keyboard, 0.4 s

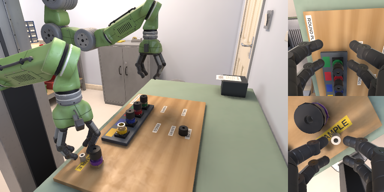R -187 335 403, 0 100 0, -84 0 -55, 22, tips 18 -19 146, 18 19 146, -18 19 145, -18 -19 145. L 23 232 757, 0 100 0, 91 0 -42, 41, tips 19 28 146, 18 -29 147, -18 -28 147, -18 28 147. Base. Camera 374, -1 40 91, 100 2 0

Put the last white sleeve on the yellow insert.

R> f4 z2 thumb 0 -7 2 index 0 10 4 middle 0 9 4 ring 0 -9 4
